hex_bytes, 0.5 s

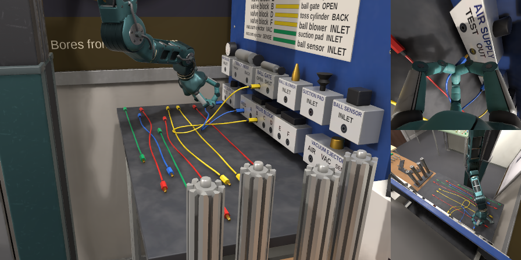R 71 333 1226, 68 70 22, 61 -36 -71, 0, tips 0 -9 137, 6 3 135, -8 5 138. Base. Camera 375, 0 34 94, 100 -1 0

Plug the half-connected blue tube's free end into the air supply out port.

85D8718BE7BA7B186BFBF800800800800800800800800800800800800
